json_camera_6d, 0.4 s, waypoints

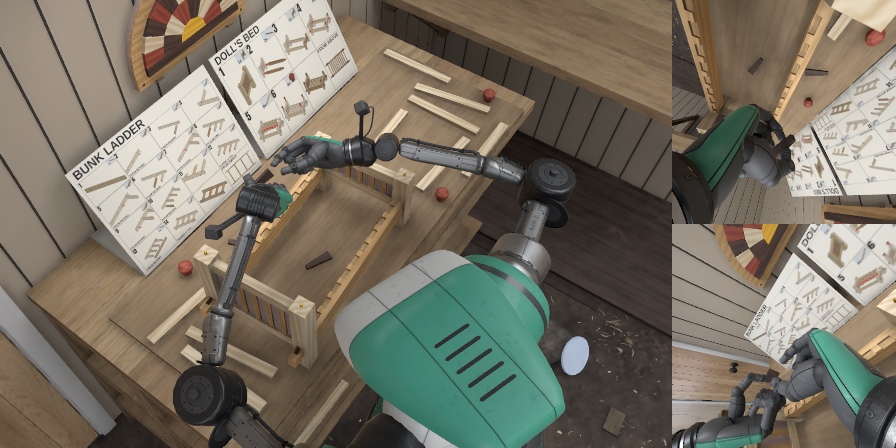R -113 -120 1364, -81 50 -29, -54 -45 71, 14, tips 16 26 124, 15 67 125, 6 43 74, -10 41 66, -21 39 59. L -167 -82 1356, -33 -60 73, -43 -59 -68, 3, tips 18 -33 107, 19 -58 108, 7 -44 68, -10 -42 60, -22 -40 54. Base. Camera 1320, 0 -58 -82
{"right": {"position": [-0.113, -0.120, 1.364], "rotation": [-0.223, -0.738, -0.637, -0.537, -0.453, 0.712], "gripper": 0.014, "thumb": [0.016, 0.026, 0.124], "index": [0.015, 0.067, 0.125], "middle": [0.006, 0.043, 0.074], "ring": [-0.010, 0.041, 0.066], "little": [-0.021, 0.039, 0.059]}, "left": {"position": [-0.167, -0.082, 1.356], "rotation": [-0.841, 0.538, 0.066, -0.431, -0.590, -0.683], "gripper": 0.003, "thumb": [0.018, -0.033, 0.107], "index": [0.019, -0.058, 0.108], "middle": [0.007, -0.044, 0.068], "ring": [-0.010, -0.042, 0.060], "little": [-0.022, -0.040, 0.054]}, "base": [0.000, 0.000, 0.000]}

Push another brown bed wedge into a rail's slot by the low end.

{"right": {"position": [-0.133, -0.107, 1.358], "rotation": [-0.229, -0.733, -0.641, -0.528, -0.460, 0.714], "gripper": 0.005, "thumb": [0.015, 0.031, 0.124], "index": [0.016, 0.059, 0.125], "middle": [0.006, 0.043, 0.074], "ring": [-0.010, 0.040, 0.066], "little": [-0.021, 0.039, 0.060]}, "left": {"position": [-0.167, -0.082, 1.356], "rotation": [-0.840, 0.538, 0.066, -0.431, -0.589, -0.683], "gripper": 0.001, "thumb": [0.018, -0.034, 0.106], "index": [0.019, -0.055, 0.106], "middle": [0.007, -0.044, 0.068], "ring": [-0.010, -0.042, 0.059], "little": [-0.021, -0.041, 0.054]}, "base": [0.000, 0.000, 0.000]}
